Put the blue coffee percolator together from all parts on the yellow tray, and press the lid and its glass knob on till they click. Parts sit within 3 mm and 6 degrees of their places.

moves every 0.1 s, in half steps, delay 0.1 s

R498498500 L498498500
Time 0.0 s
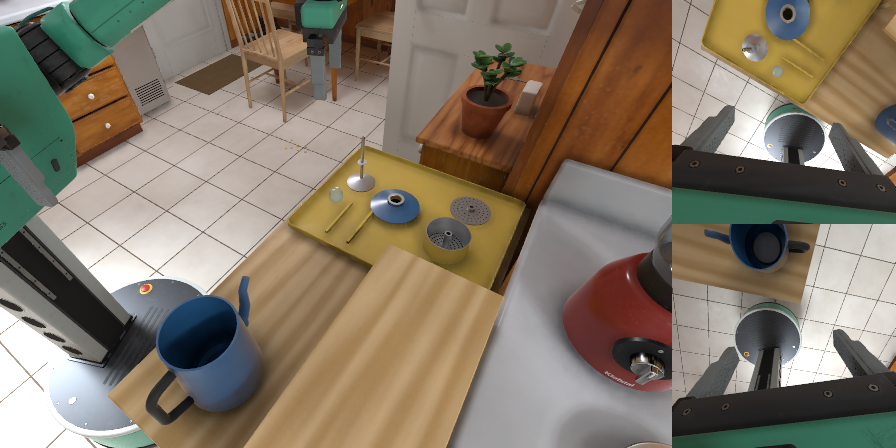C547 R417565306501600500481500402110e357525236 L495572403499600501482501402110e431532469

B504501497
B513504491
B524507482
B534509475
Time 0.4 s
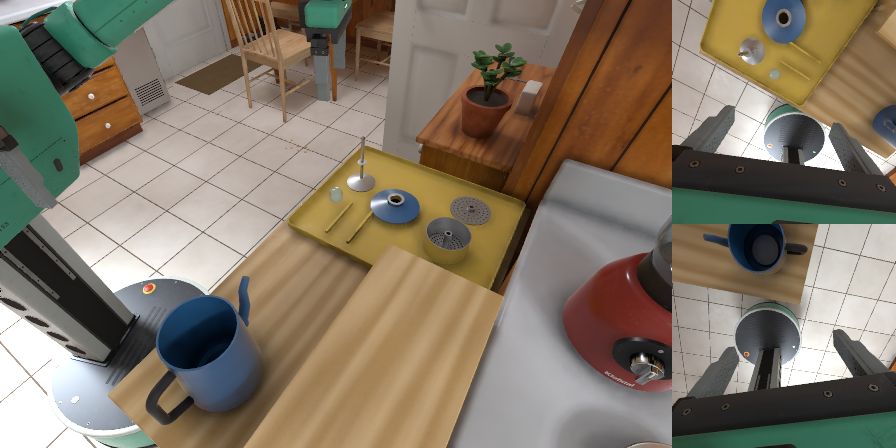C547 R420565303501600500479500402110e358525236 L500571398500600501479501402110e440532466

B542511469
B547512466
B548512465
R492496502 B545512467
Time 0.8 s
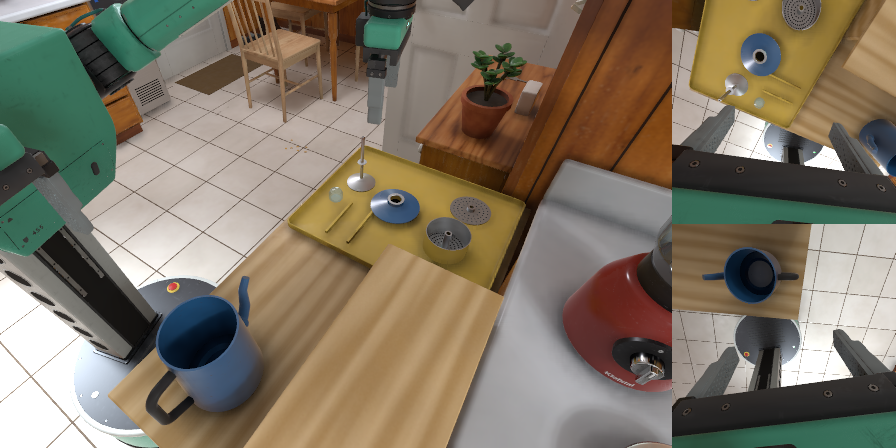C547 R434565294500600500469500405110e364525233 L523572380499600501469501405110e469532454

B538510471
B530508478
B519505486
hold
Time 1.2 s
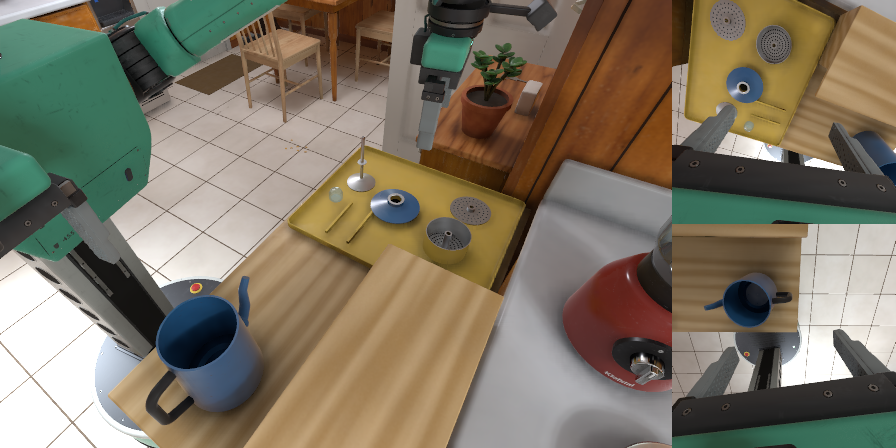C547 R441565287500600500462500407110e367525231 L537572366499600501462501407110e487531444

hold
hold
hold
hold
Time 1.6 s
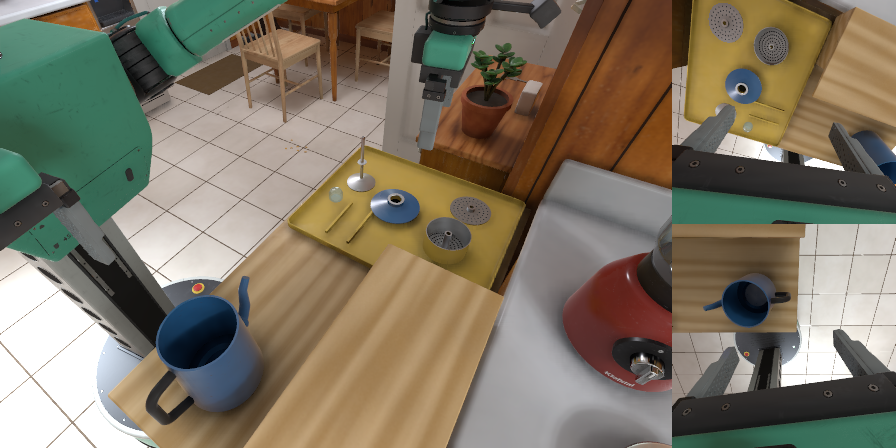C547 R440565287501600500462500407110e367525231 L535571367500600501462501407110e487531444

R492500475 L493514525500500500460
R474496450 L478524551500500500460
R460496428e445536473 L468534572499500498460
R456498412e437540475 L465544585499500498460
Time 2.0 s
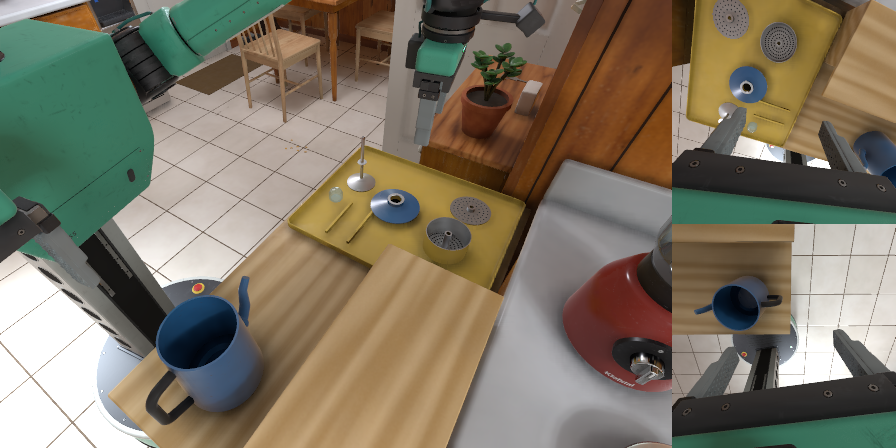C547 R436565277501600500462500407110e359530227 L532577376500600501462501407066e486534456

R455500406e438546477 L465550591500500500472
R459498404e441548480 L467552590
R459498404e447546483 L466552588
R459498409e451542488 L467550590
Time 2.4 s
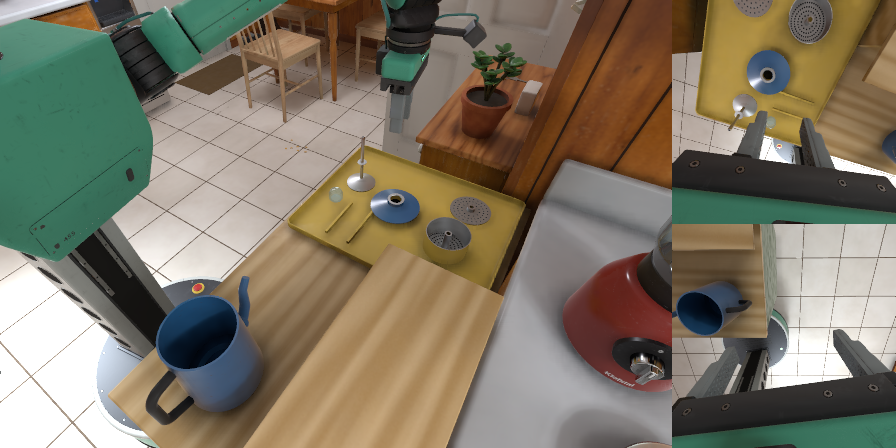C547 R427565255501600500462501407110e345541222 L524589396500600501462501407038e480541477

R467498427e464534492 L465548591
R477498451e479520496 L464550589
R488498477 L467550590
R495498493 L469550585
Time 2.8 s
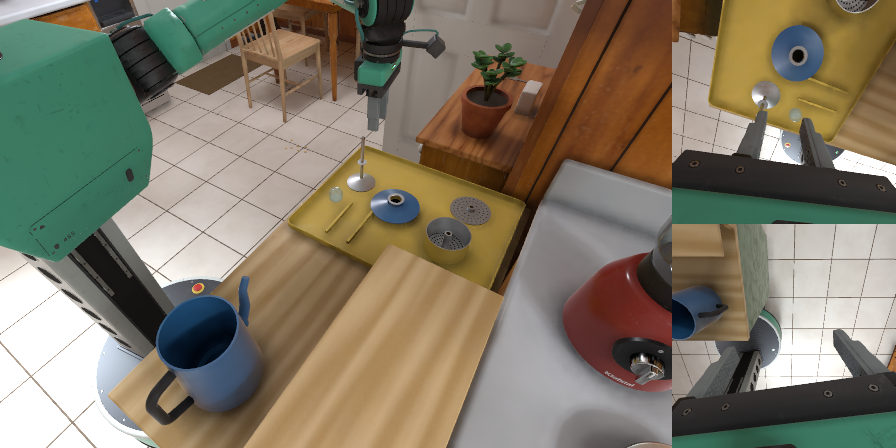C547 R422565243501600500462500407110e339547221 L516601415500600501462501407038e471551496

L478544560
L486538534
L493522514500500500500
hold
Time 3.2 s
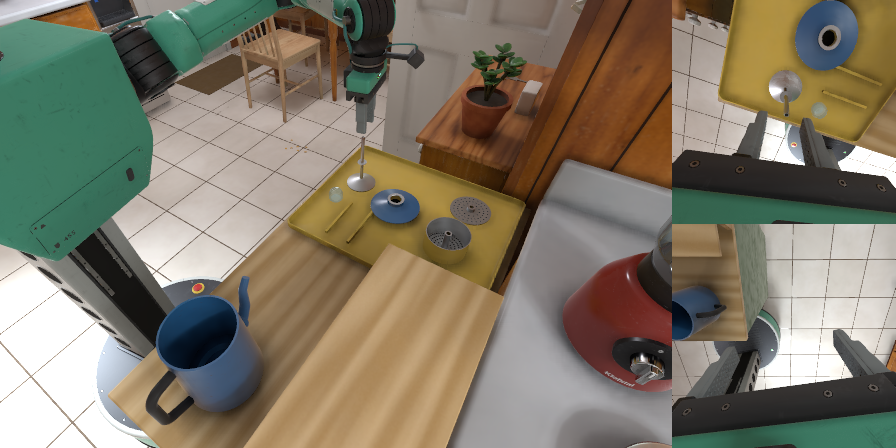C547 R422565243500600500462500408110e339547221 L513609424500600500462500408038e465557504

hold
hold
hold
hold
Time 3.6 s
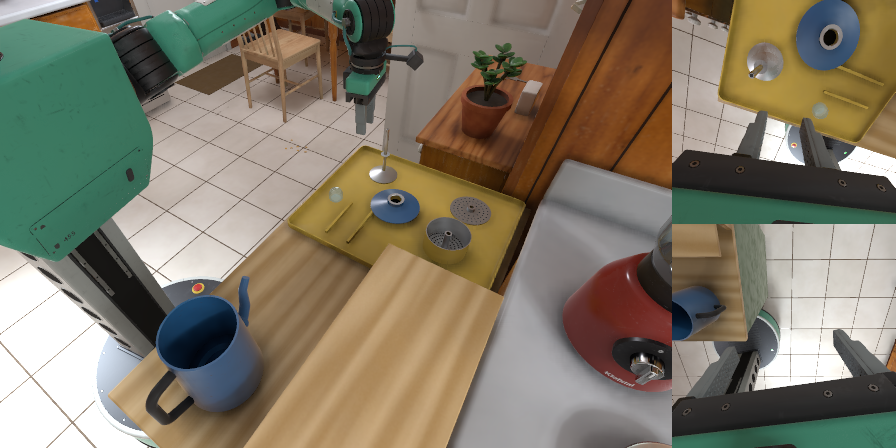C547 R422565243500600500462500408110e339547221 L513609424500600500462500407038e465557504

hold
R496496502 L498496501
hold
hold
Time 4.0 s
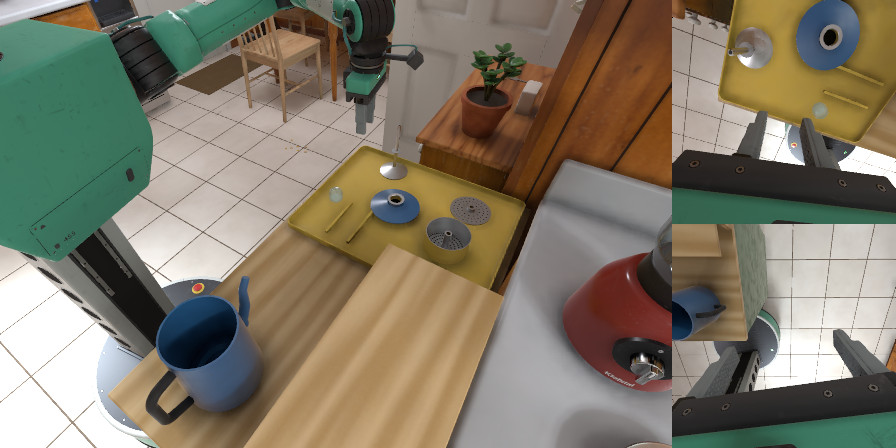C547 R422565243500600500462500408110e339547221 L513609424500600500462500407038e465557504

hold
L515504509
L536508519e506496493
L550510524
L557510526
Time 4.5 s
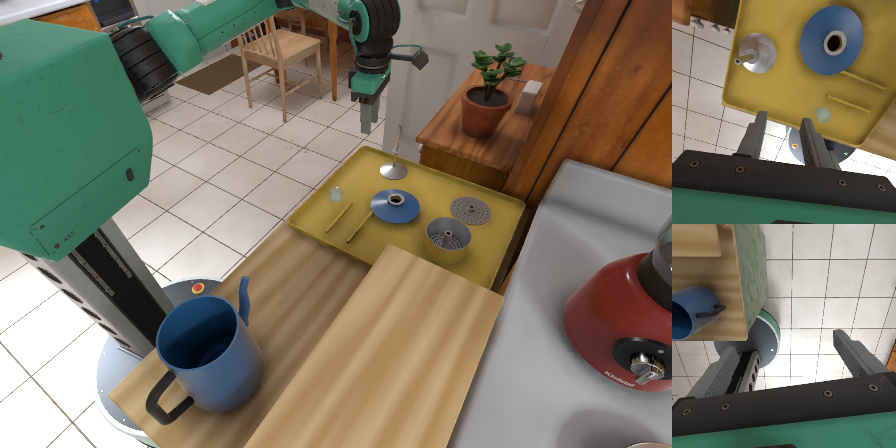C547 R422565243500600500462500408110e339546221 L518610427500600500462500407038e466557503

L558514529
L556514528
L544522522
L530530515
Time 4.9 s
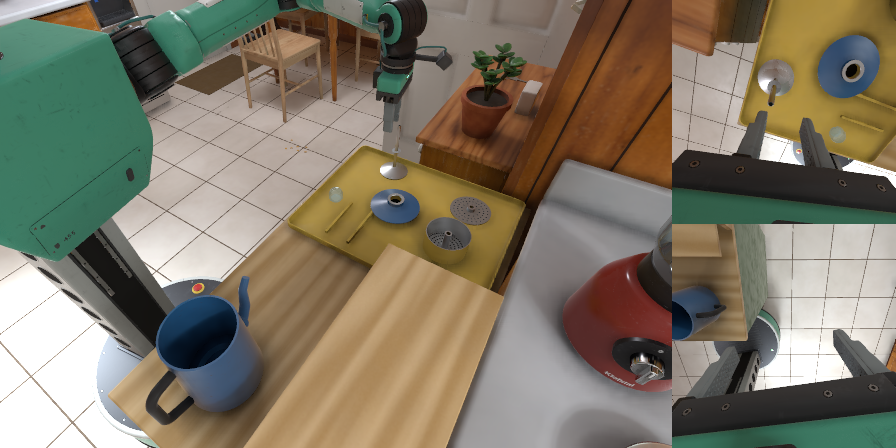C547 R422565243500600500462500408110e339547221 L531614433499600500462500407038e468558501

L515534509
L503530503
L498518501
hold
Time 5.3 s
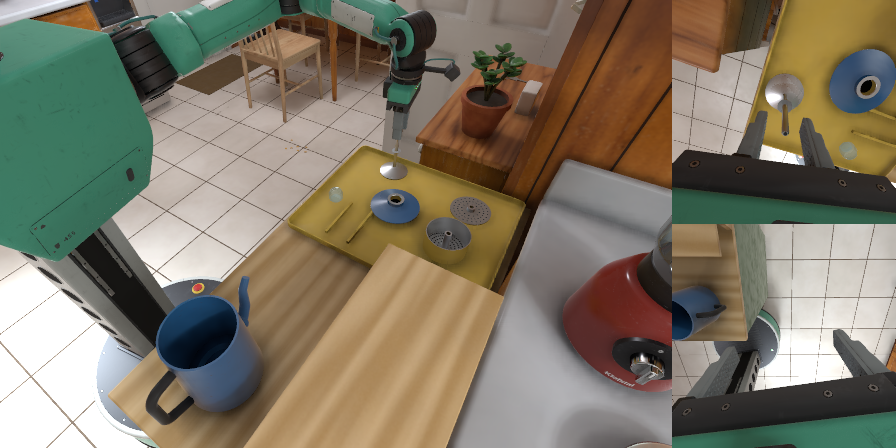C547 R422565243500600500462500408110e339547221 L534621434500600500462500407038e469560500

hold
L497496499500500500462
hold
L498498501
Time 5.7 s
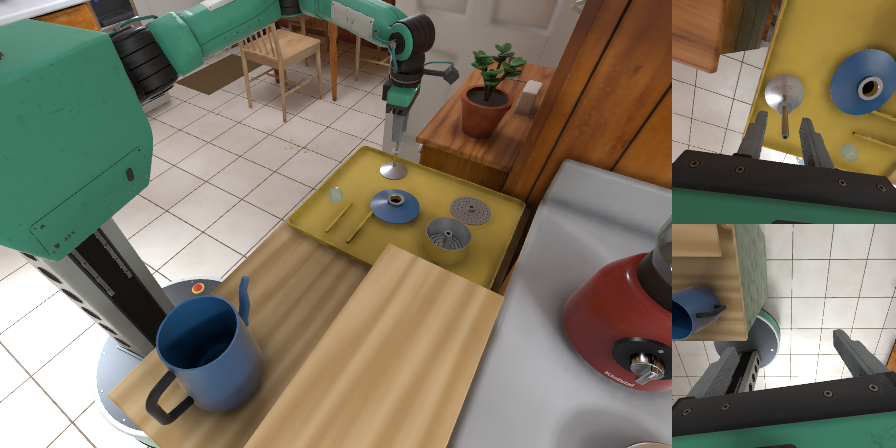C547 R422565243500600500462500408110e339547221 L534621434500600500462500408017e469560500

hold
hold
hold
L498470501e502486495
L498440501e501476493
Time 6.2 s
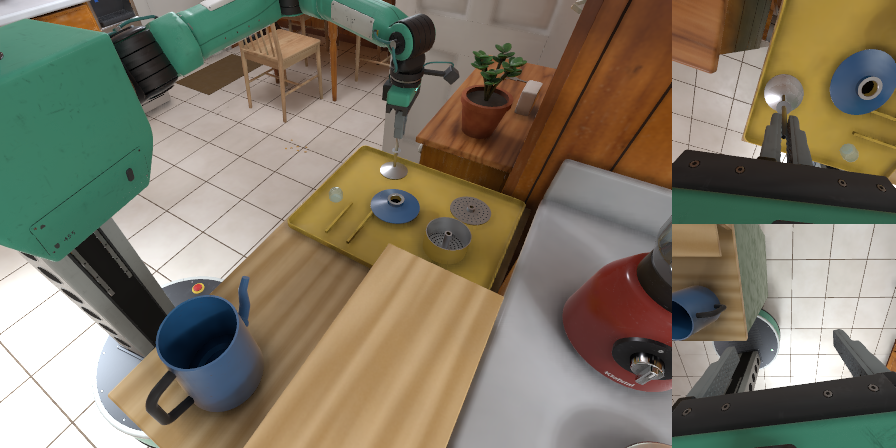C547 R422565243500600500462500408110e339546221 L534621434499600500462500407007e469559500

L497414499e499474494
L496402500e501472491
L495394498e502468488
L492394492e506466482
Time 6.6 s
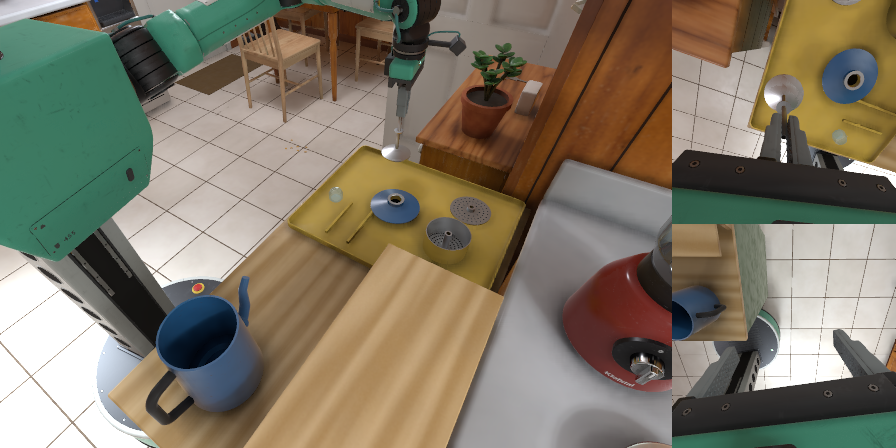C547 R422565243500600500462500408110e339547221 L534604434500600500462500407007e468555500

L484400478e508462477
L473408462e507460475
L460426441
L449448426
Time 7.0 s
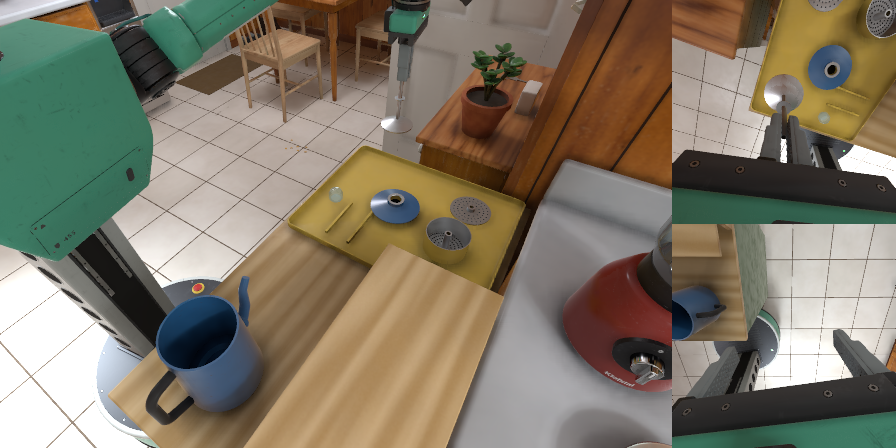C547 R422565243500600500462500408110e339546221 L530580428500600500462500407007e470545494

L443474418
L441490414e517472462
L441498414e516472461
L441500414e520476455
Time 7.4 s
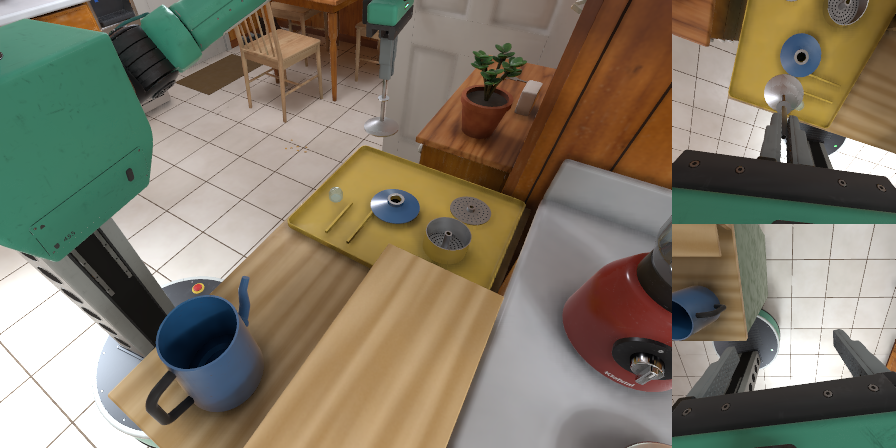C547 R422565243500600500462500408110e339546221 L518575409500600501462501407007e473538486

L441504412e520476450
L441504412e520474446
L439502413498500501500e520476441
L439502413e518474436
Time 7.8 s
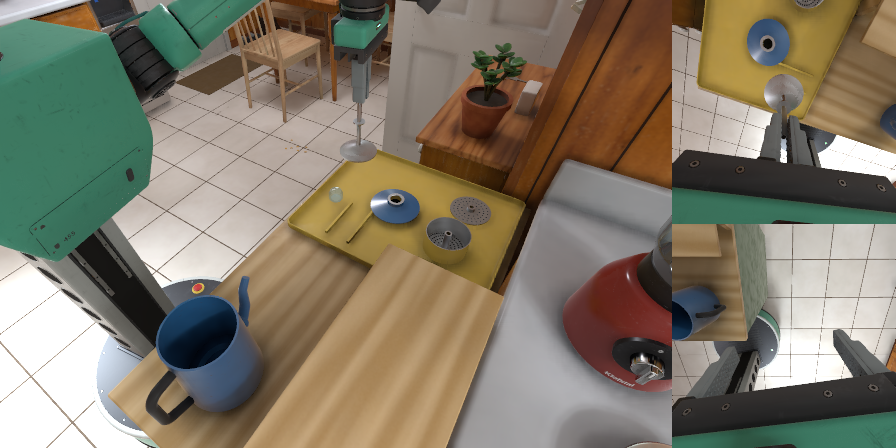C547 R422565243500600500462500408110e339546221 L506576389500600501462501407007e478532474

L441504414e517474432
L441502414e516474426
L441502414e514476420
L441502414e511478419
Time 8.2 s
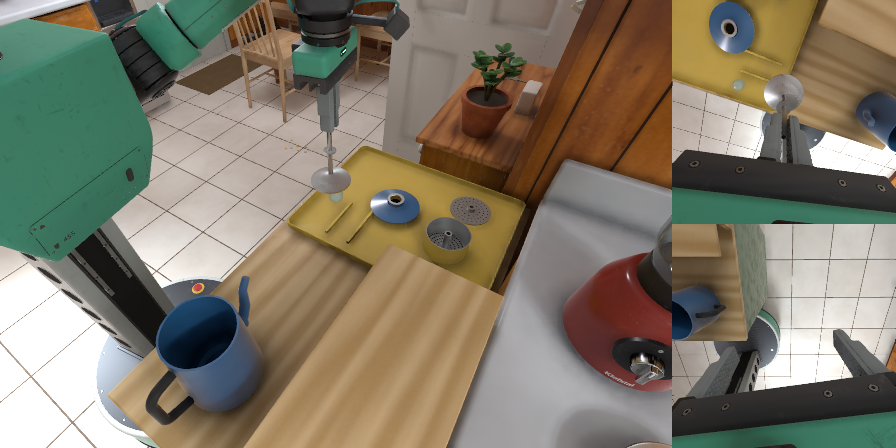C547 R422565243500600500462500408110e339546221 L493577369500600501462501407007e481526458

L440502415e507478414
L440502415e504480413
L441504414e501484410
L442504416e496486408
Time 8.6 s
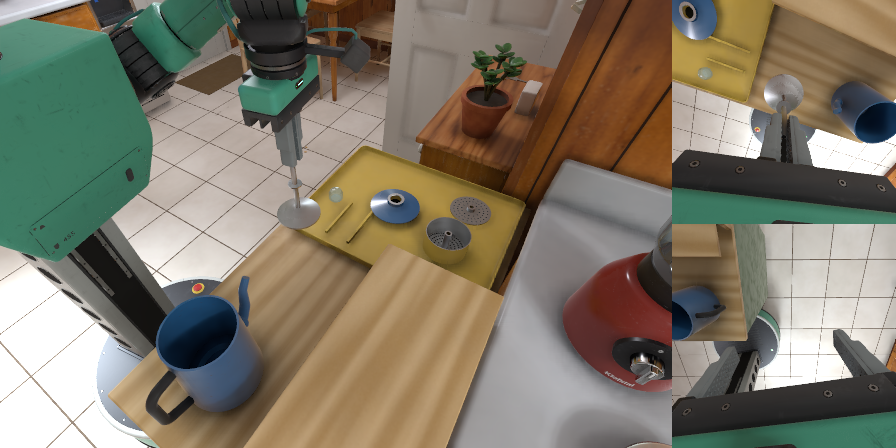C547 R422565243500600500462500408110e339546221 L481578349500600501462501407007e482521439

L440502417e491488408
L440500415e487490408
L442502416498500501500e483492405
L442502416e480496407
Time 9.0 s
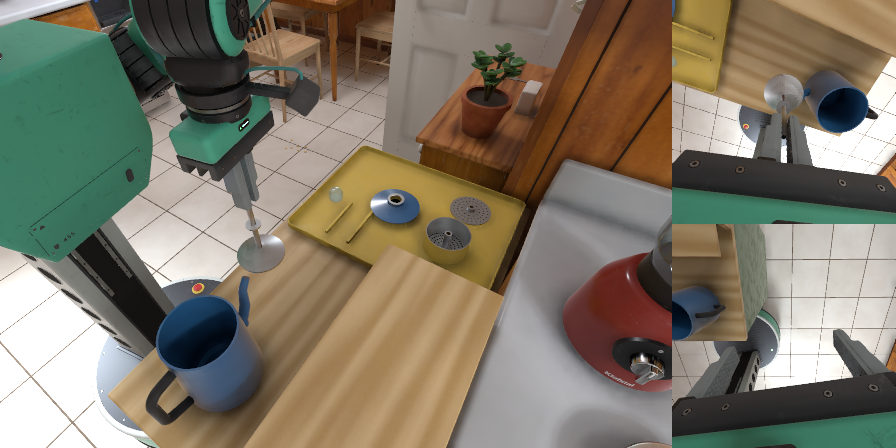C547 R422565243500600500462500408110e339546221 L468578329500600501462501407007e479518418

L442502416e473498407
L445502421e470502410
L454500439e475502430
L469500459e481504451
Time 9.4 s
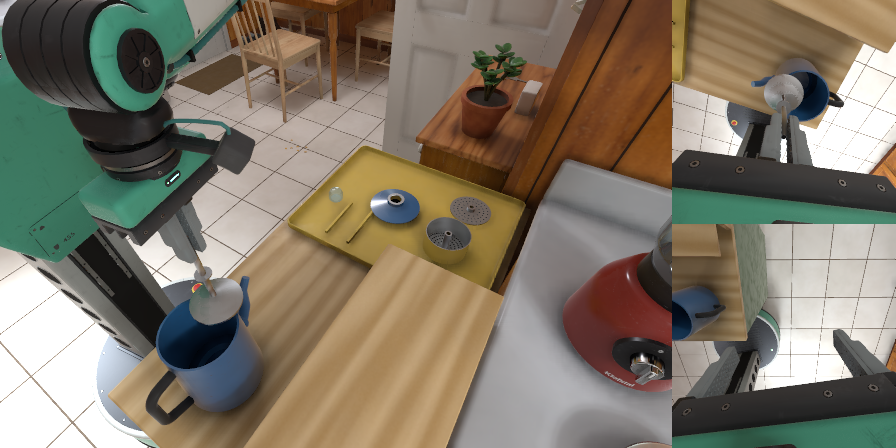C547 R422565243500600500462500408110e339546221 L456579310500600501462501407007e473518399

L486500482e491504473
hold
L500498504
hold
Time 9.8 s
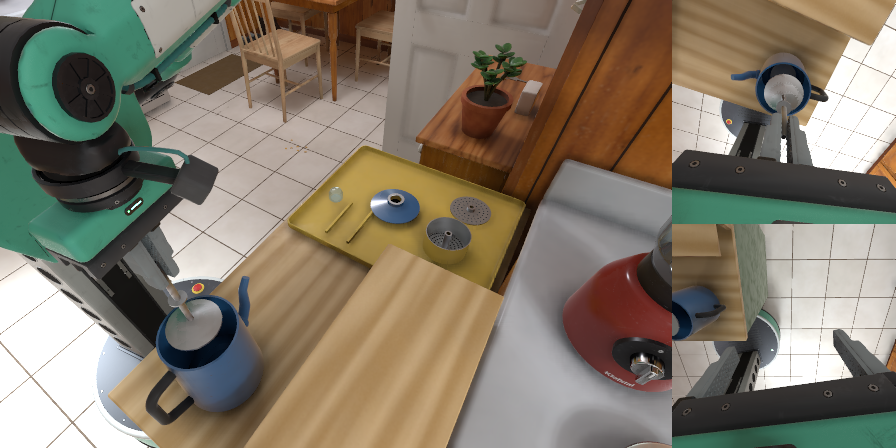C547 R422565243500600500462500408110e339546221 L454580306500600500462500407007e472518397

hold
hold
L497520503
L497544503
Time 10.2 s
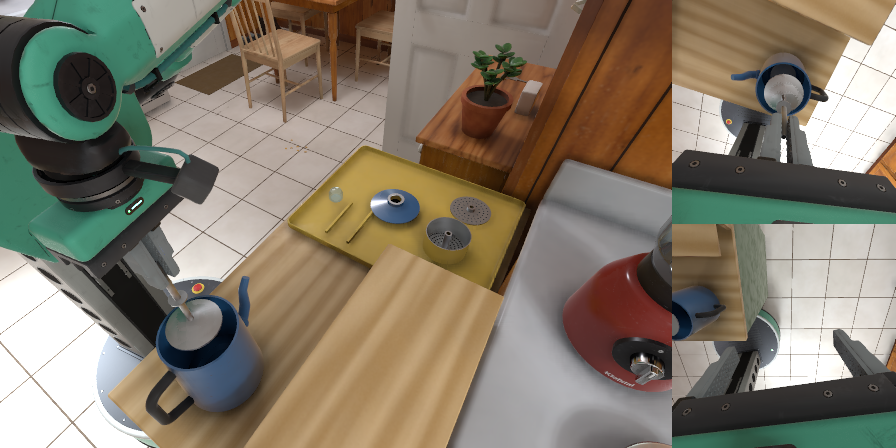C547 R422565243500600500462500408110e339546221 L454580305500600500462500407007e473519396

L497568503
L497582503e515534485
L499588503e514536483
L499588503e515538480
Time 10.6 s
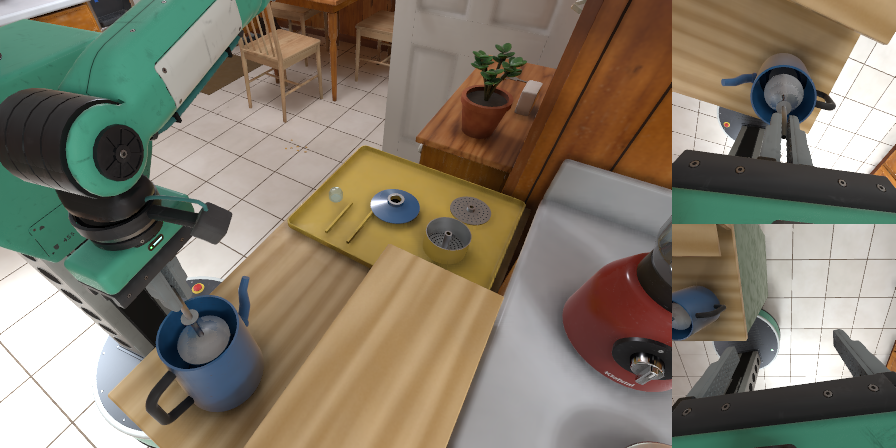C547 R422565243500600500462500408110e339546221 L453597305500600500462500407007e476525394

L497586503e514538481
L497578503e511538480
L499558503e509530485
L499540503e506522489
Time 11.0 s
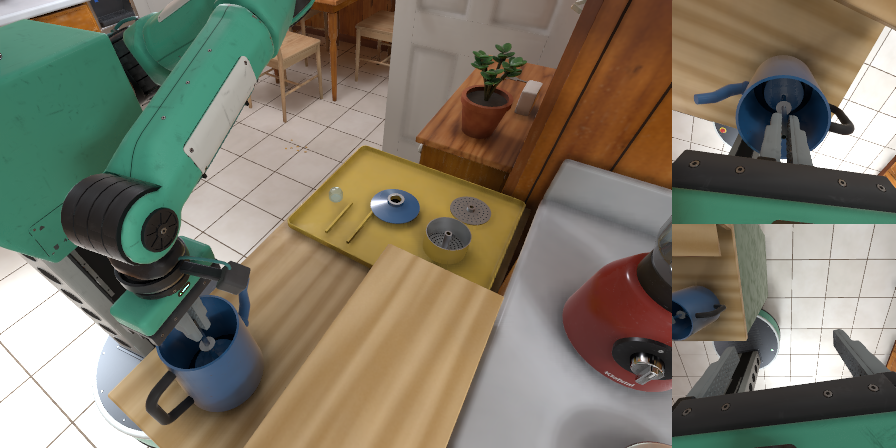C547 R422565243500600500462500408110e339546221 L453613305500600500462500407007e478531391

L499524503e503516492
L500518504500500500531e501512493
L499508503
hold
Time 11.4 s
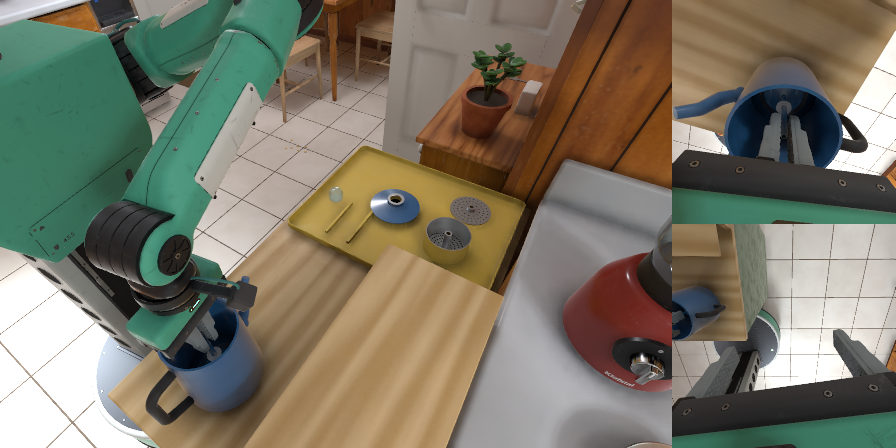C547 R422565243500600500462500408110e339546221 L453621306500600500462500407030e479535389

hold
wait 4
L500498504
hold
hold
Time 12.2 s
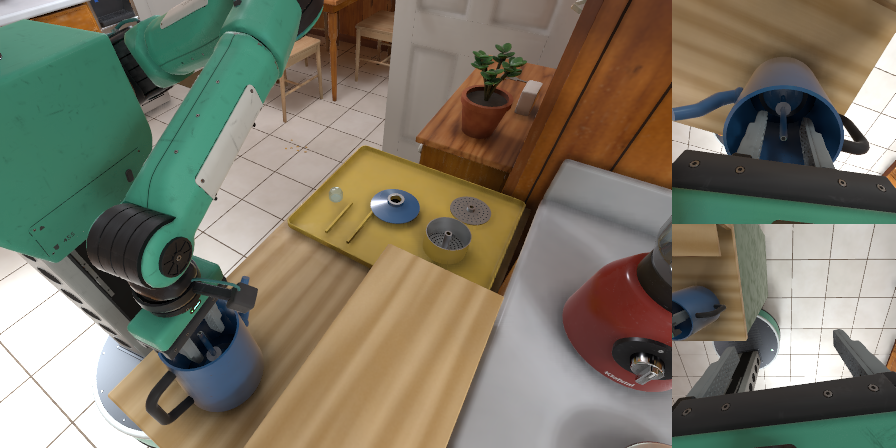C547 R422565243500600500462500408110e339546221 L453621306500600500462500407038e479535390

hold
L499472503
L502444506
L520430517
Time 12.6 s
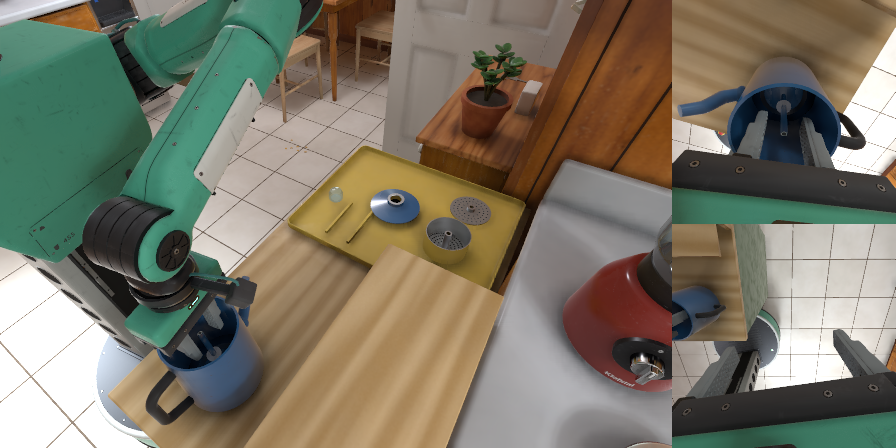C547 R422565243500600500462500408110e339546221 L454615306500600500462500407038e479532391

L542432532
L567454545e518486558
L582482554e525500563
L585496557e528510564
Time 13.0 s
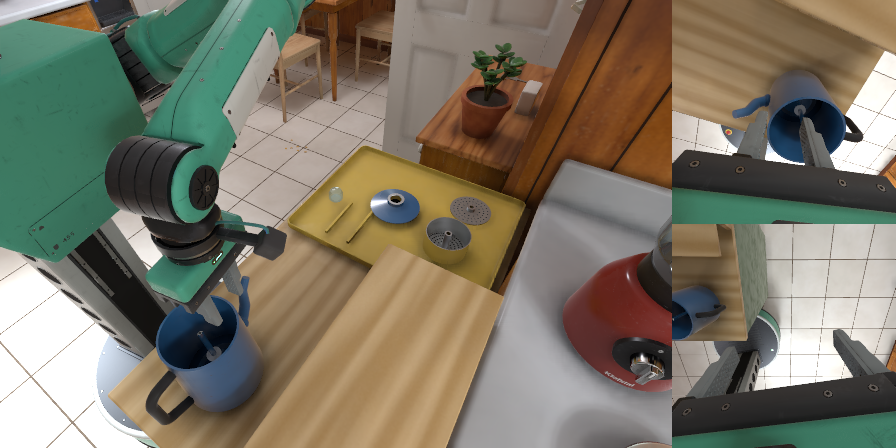C547 R422565243500600500462500408110e339546221 L467605315500600500462500407038e482529404

L586500559e527514563
L586500559e523516560
L585500557e520518557
L585500557e517518554
